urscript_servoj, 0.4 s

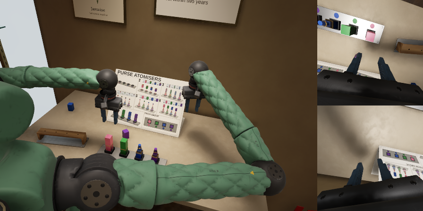R joints -25 82 46 114 92 -112 20, 529 -664 1032, 0 0 -100, 0 100 0, 40. L joints 95 2 -83 109 -83 95 -95, 503 -266 1007, 0 0 -100, 39 92 0, 45. Torso joints 564. Base. Camera -342 -317 1638, 82 -17 -54, -16 -99 6
servoj([-0.4292, 1.4323, 0.8004, 1.9979, 1.5987, -1.9498, 0.3504]) # right
rq_move(162) # right
servoj([1.6625, 0.0369, -1.4422, 1.9003, -1.4462, 1.6597, -1.6621]) # left
rq_move(150) # left
set_torso([0.564])
set_base([0.000, 0.000, 0.0000])

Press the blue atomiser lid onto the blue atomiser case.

servoj([-0.4289, 1.4296, 0.8017, 1.9977, 1.5972, -1.9516, 0.3485]) # right
servoj([1.6413, 0.1687, -1.4562, 1.8701, -1.4758, 1.6674, -1.8031]) # left
set_base([0.000, 0.000, 0.0003])
